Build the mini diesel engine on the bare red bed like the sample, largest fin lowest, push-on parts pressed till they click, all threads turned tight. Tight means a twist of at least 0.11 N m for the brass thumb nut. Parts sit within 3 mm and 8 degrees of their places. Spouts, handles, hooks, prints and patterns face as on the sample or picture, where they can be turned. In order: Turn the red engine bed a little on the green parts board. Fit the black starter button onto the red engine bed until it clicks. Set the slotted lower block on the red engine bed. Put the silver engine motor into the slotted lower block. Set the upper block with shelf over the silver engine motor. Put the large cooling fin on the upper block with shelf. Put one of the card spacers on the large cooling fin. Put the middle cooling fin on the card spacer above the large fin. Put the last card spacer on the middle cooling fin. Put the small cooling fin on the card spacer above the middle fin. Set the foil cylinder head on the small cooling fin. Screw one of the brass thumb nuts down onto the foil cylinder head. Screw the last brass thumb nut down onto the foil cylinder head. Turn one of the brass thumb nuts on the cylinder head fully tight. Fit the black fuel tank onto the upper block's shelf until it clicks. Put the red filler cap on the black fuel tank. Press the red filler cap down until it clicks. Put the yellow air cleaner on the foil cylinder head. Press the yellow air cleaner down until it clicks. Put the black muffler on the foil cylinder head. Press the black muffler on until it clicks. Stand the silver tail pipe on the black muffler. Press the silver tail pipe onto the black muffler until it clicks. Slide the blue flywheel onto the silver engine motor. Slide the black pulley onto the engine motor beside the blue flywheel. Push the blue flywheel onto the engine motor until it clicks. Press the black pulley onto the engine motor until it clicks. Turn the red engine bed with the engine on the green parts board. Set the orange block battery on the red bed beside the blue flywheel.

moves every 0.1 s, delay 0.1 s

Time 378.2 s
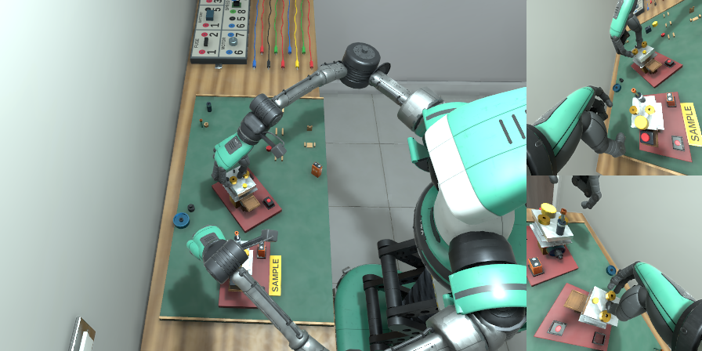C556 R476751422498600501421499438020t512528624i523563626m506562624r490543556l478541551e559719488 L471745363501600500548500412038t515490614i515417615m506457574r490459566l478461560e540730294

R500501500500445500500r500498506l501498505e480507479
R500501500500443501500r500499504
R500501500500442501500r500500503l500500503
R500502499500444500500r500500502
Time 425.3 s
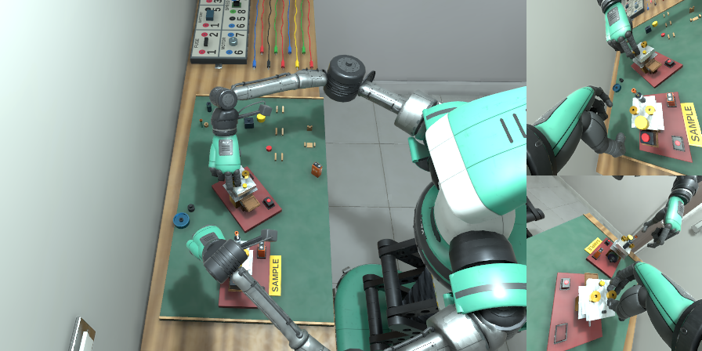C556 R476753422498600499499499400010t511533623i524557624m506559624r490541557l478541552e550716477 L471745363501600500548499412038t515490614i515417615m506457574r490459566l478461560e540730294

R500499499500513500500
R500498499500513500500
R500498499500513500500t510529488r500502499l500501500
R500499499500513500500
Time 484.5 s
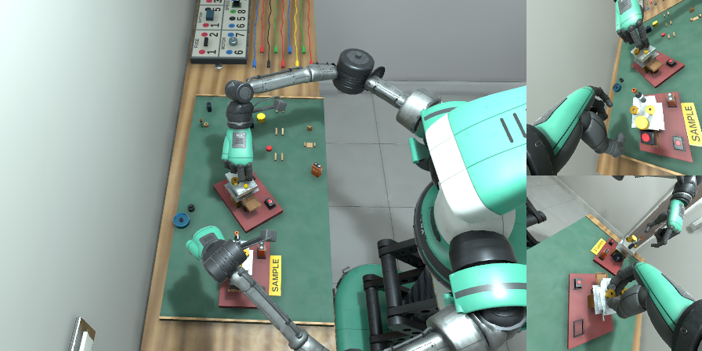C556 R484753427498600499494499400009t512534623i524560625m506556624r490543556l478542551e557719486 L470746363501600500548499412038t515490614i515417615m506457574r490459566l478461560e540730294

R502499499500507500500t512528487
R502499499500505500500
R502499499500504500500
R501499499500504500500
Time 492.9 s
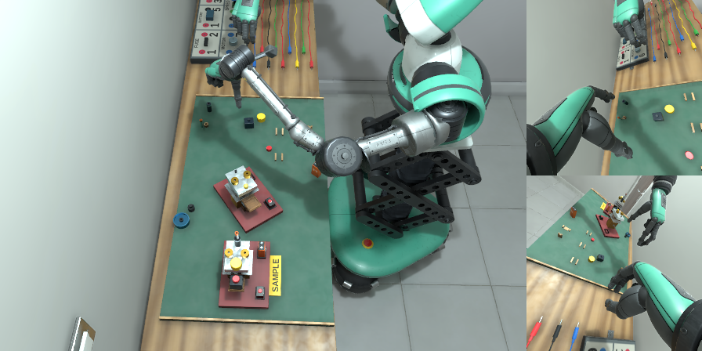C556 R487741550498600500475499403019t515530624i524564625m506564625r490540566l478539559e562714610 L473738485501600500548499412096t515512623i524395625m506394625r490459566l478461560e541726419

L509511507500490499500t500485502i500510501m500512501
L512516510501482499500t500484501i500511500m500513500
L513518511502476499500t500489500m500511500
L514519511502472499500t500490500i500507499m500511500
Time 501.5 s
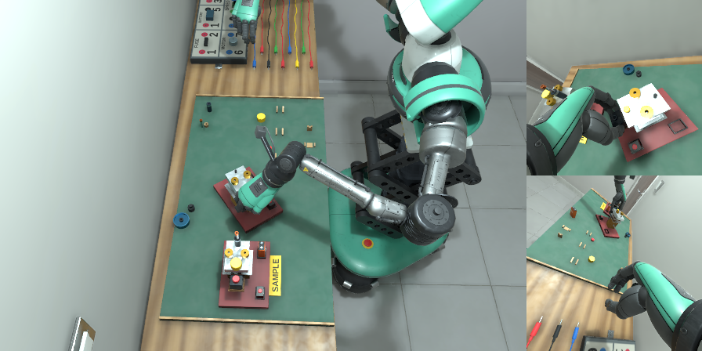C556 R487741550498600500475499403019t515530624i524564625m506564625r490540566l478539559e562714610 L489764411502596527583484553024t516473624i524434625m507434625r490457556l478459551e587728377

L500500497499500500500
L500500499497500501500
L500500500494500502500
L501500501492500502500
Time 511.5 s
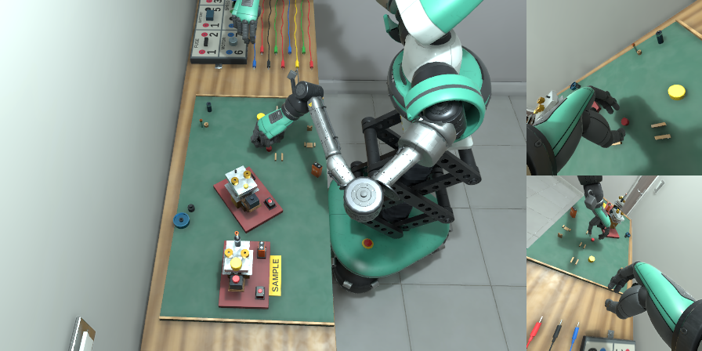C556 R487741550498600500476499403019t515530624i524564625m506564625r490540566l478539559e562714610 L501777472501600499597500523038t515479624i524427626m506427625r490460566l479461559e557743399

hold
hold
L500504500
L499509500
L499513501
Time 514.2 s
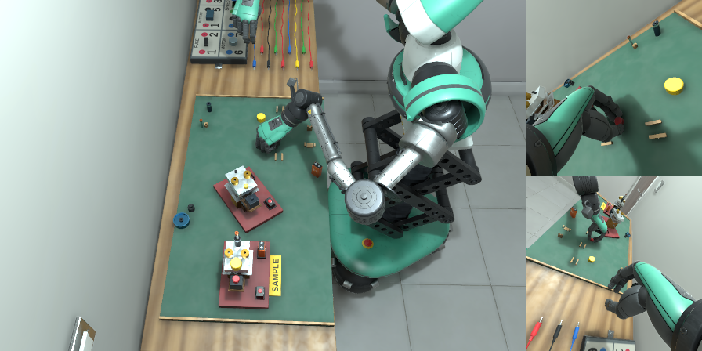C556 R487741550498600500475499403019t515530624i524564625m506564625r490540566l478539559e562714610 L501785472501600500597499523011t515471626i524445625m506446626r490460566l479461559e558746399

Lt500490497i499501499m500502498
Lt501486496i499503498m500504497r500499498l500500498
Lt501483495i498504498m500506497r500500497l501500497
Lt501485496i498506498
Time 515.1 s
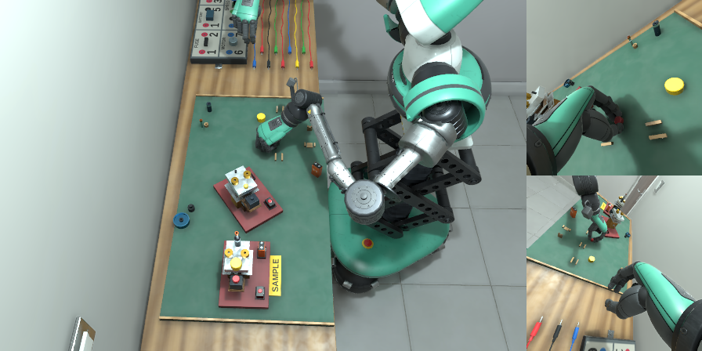C556 R487741550498600500475499403019t515530624i524564625m506564625r490540566l478539559e562714610 L501785472501600500597499523009t515469625i523444625m507446625r490460560l479460554e558746399

L499495499r500499497l500499498
L499488499
L499477495500499500500
L499468488500498500500t501487496r499499499l500499499
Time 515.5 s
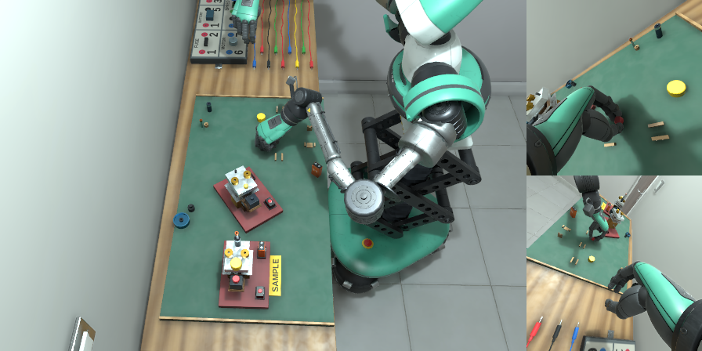C556 R487741550499600500475499403019t515530624i524564625m506564625r490540566l478539559e562714610 L501780471501600500597499523009t515468625i523444625m507446625r491459557l479459552e558745399

L496461474500493500500e503481489
L493458462500487500500e506478485
L491459451500483500500r500499499l500500499
L490463447500482500500
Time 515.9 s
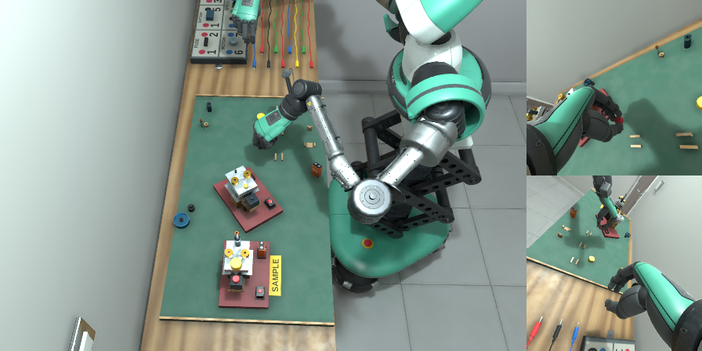C556 R487741550498600499475499403019t515530624i524564625m506564625r490540566l478539559e562714610 L498764457501600500592499538009t515468625i523444625m507446625r490458557l478458551e560737394

L490465444499481499500
L490467443499480499500
L490471442500480500500
L489476442500481500500e511486489
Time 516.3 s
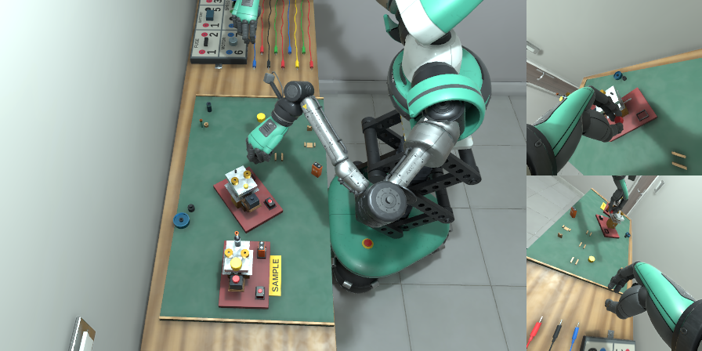C556 R487741550498600499475499403019t515530624i524564625m506564625r490540566l478539559e562714610 L494751434501600500578499562009t515468625i523444625m507446625r490458556l478458551e565731388

L490485446499485500500
L492495454499488500500
L494510465499493500500
L495522476500497500500
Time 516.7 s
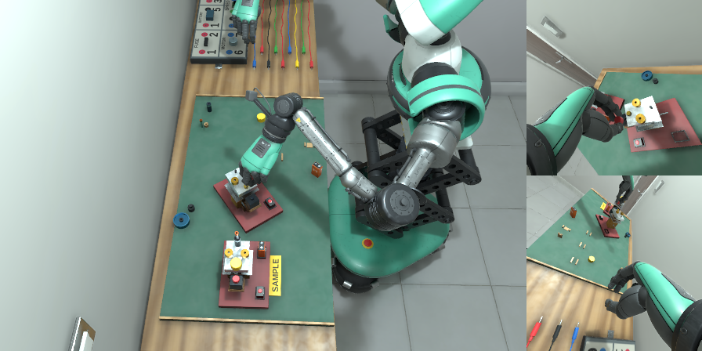C556 R487741550498600500475499403019t515530624i524564625m506564625r490540566l478539559e562714610 L490748415502600500566499575009t515468625i523444625m507446625r490458556l478458551e570729384

L498525488
L499521495
L500513500
hold
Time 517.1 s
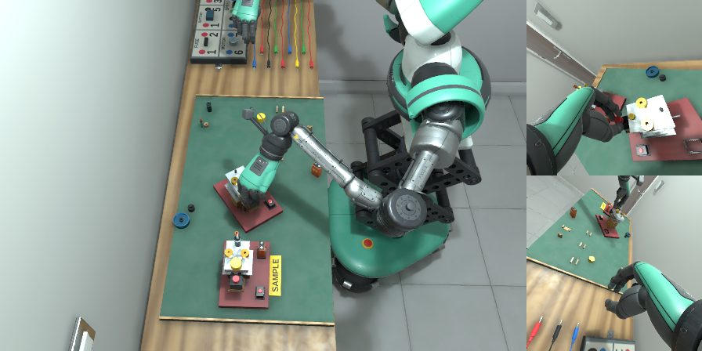C556 R487741550498600500475499403019t515530624i524564625m506564625r490540566l478539559e562714610 L490757411502600500566499575009t515468625i523444626m507446625r490458556l478458551e573731383

hold
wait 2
L500500501
L499502502499500501500
L499504503
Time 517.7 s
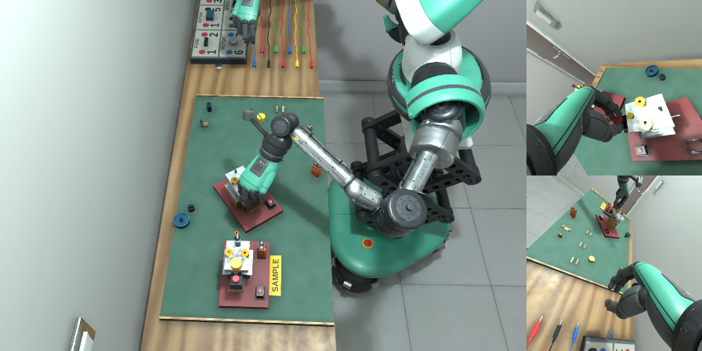C556 R487741550498600500475499403019t515530624i524564625m506564625r490540566l478539559e562714610 L490757412501600500566499575009t515468625i523444626m507446625r490458556l478458551e573731383

L500505502
L500505501
L500506500
L500505500
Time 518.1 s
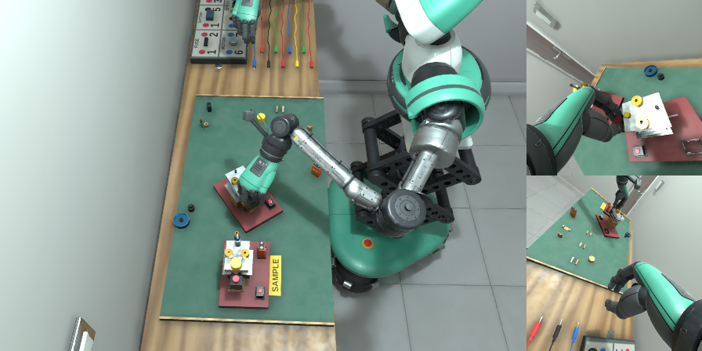C556 R487741550498600500476499403019t515530624i524564625m506564625r490540566l478539559e562714610 L489759412501600499566500575009t515468625i523444626m507446625r490458556l478458551e573732383

L500503500
Li499508497m499506498r500499500
hold
hold
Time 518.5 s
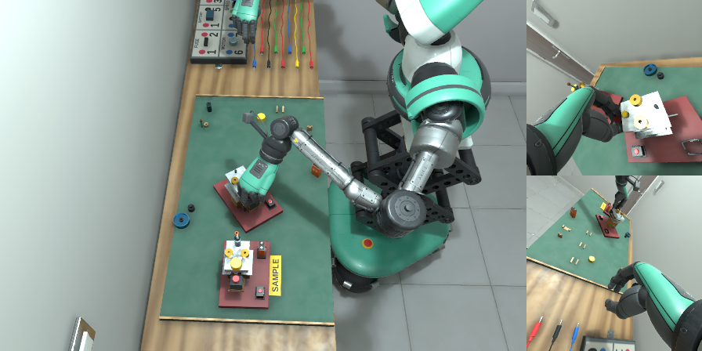C556 R487741550498600500476499403019t515530624i524564625m506564625r490540566l478539559e562714610 L489760412501600499566500575008t515468625i524444625m506446625r490457556l478458551e573732383

hold
hold
L500500501
hold
hold
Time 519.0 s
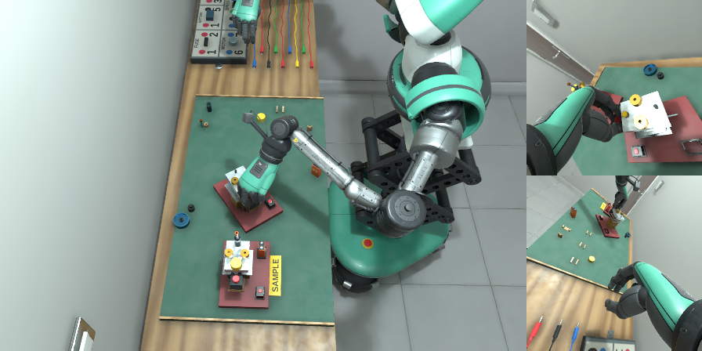C556 R487741550498600500476499403019t515530624i524564625m506564625r490540566l478539559e562714610 L489760412501600499566500575008t515468625i524444625m506446626r490457556l478458551e573732383

Lt502491498i499505498m500504498
Lt500497500i500501500m500501500
Lt500501500i500499500m500499500
Lt500501500i500498500m500499500
Lt500502500i500498500m500498500
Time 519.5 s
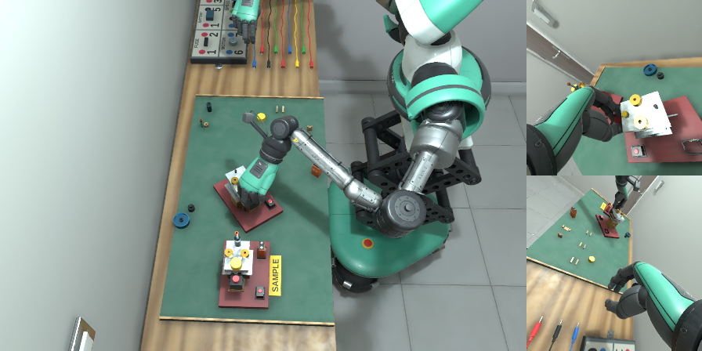C556 R487741550498600500476499403019t515530624i524564625m506564625r490540566l478539559e562714610 L489760412501600499566500575011t514470625i525443626m506445626r490457556l478458551e573732383

Lt500502500i500498500m500498500
Lt500505500i500493500m500491500r500501502l500501501
Lt500510500i499488500m500483499r500502503l500501504
Lt501513499i499484500m500480499r500503504l500501503
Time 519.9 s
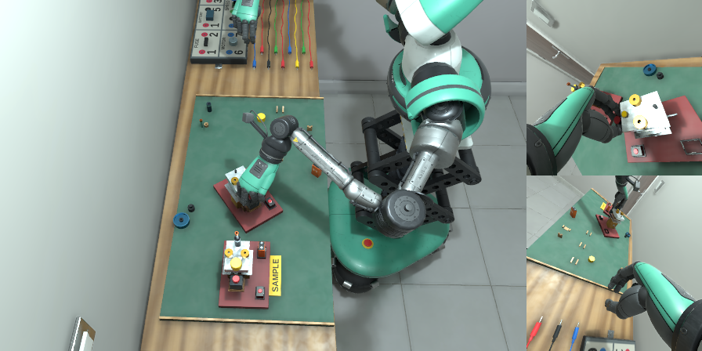C556 R487741550498600500475499403019t515530624i524564625m506564625r490540566l478539559e562714610 L489761413501600499566500575020t514473625i524438625m506439626r490458557l478459551e573732383

Lt501512499i499486500r500501506l501501505
Lt501507500r500500504
Lt500503500r500500504l500500503
Ll500500502
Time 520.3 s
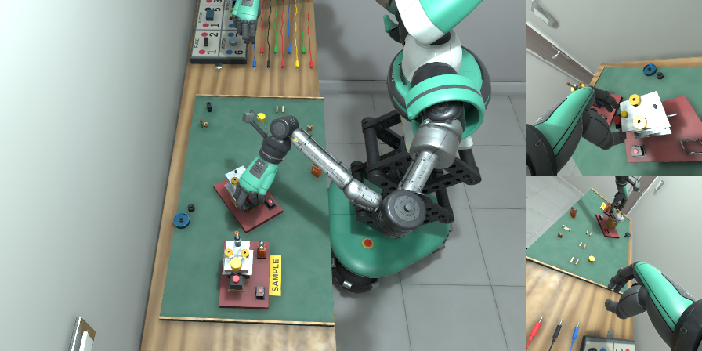C556 R487741550498600500475499403019t515530624i524564625m506564625r490540566l478539559e562714610 L489761413501600499566500575049t515486625i523422626m506422625r490459563l478460557e573732383

Lt500499500r500500502
Lr500500502
Lt500499500l501500501
hold
hold
Ll500501501
L500499500
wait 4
L501499500
hold
L500499500
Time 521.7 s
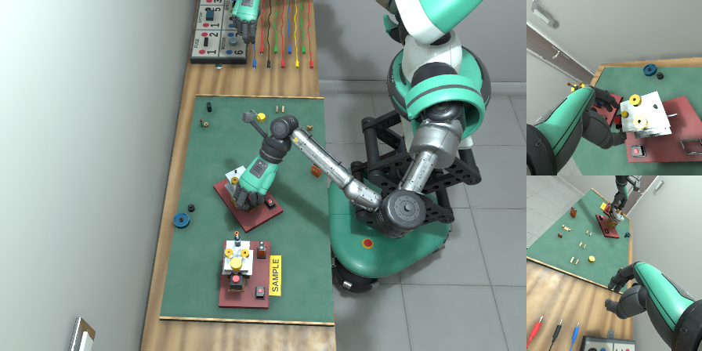C556 R487741550498600500475499403019t515530624i524564625m506564625r490540566l478539559e562714610 L489760412501600499566500575049t515485624i523422626m506421625r490460566l479461560e573732383

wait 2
L501499500
L501494501
L503489501
L506490502500504500500
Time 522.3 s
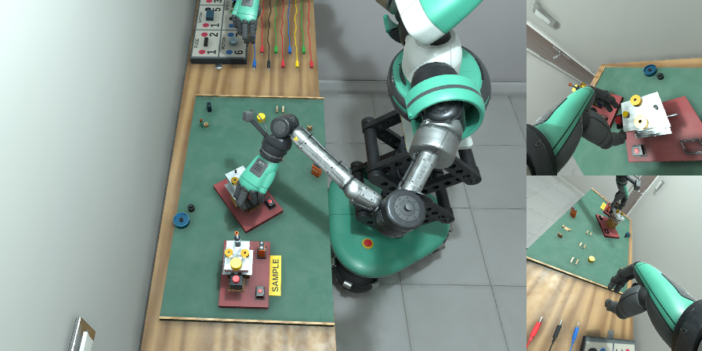C556 R487741550498600500475499403019t515530624i524564625m506564625r490540566l478539559e562714610 L490758413501600499566500575049t515485624i523422626m506421625r490460566l479461560e573732383

L510495503500509500500
L512499504500514500500
L512500504500515500500
L511500504500514500500
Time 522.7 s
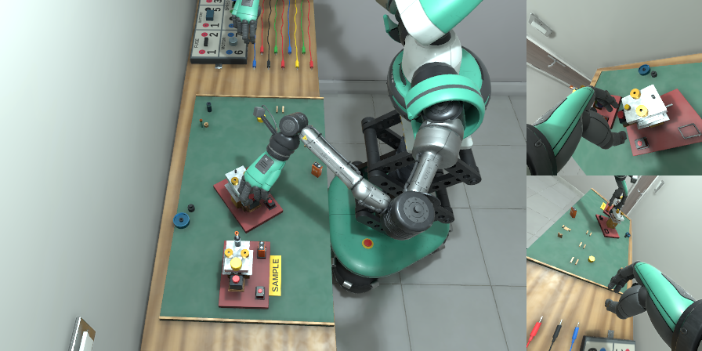C556 R487741550498600500476499403019t515530624i524564625m506564625r490540566l478539559e562714610 L494757414500600499577500563049t515485624i523422626m506421625r490460566l479461560e579730380

L510501504500512500500
hold
L502500501
hold
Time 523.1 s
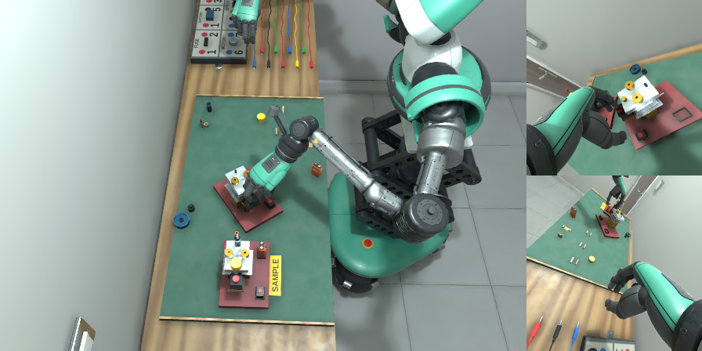C556 R487741550499600500475499403019t515530624i524564625m506564625r490540566l478539559e562714610 L496757415500600499584500555049t515485624i523422626m506421625r490460566l479461560e583729378

hold
L500500500
L501503499500501500500
L501505499
L501506500
L500500500
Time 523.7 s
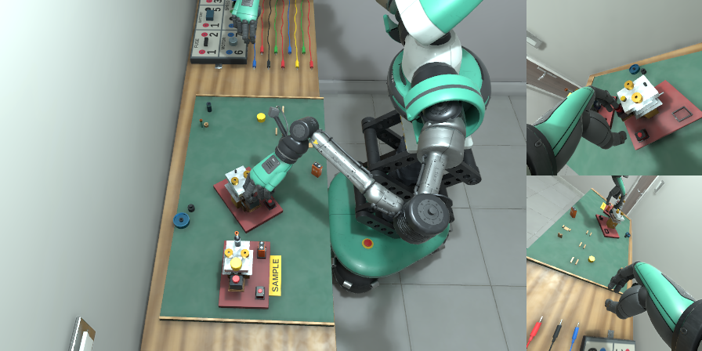C556 R487741550498600500475499403019t515530624i524564625m506564625r490540566l478539559e562714610 L496758415500600499584501554049t515485624i523422625m506421625r490460566l479461560e584728378

L500499500
hold
hold
hold
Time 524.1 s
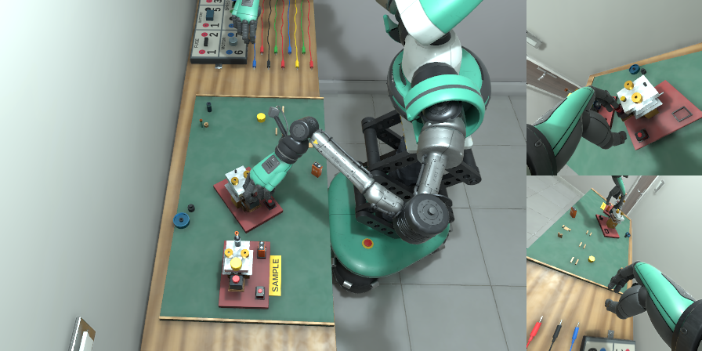C556 R487741550499600500475499403019t515530624i524564625m506564625r490540566l478539559e562714610 L496758415500600499584500554049t515485624i523422625m506421625r490460566l479461560e583729378

hold
hold
L500502500500500499500
L500503499
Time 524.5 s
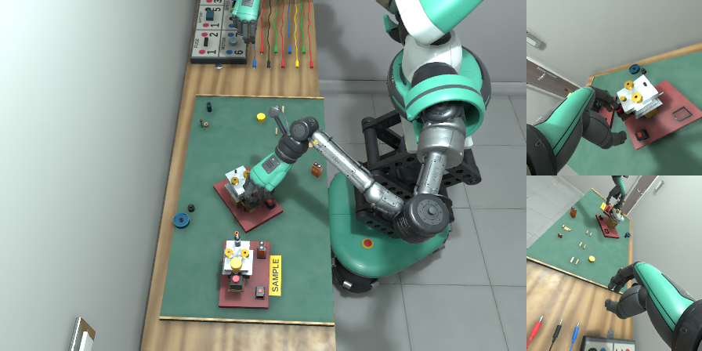C556 R487741550498600500475499403019t515530624i524564625m506564625r490540566l478539559e562714610 L496758415500600499584500554049t515485624i523422625m506421625r490460566l479461560e583729378

L500505499501500498500
L501506499
L501508499501500497500
L501509499i501501500
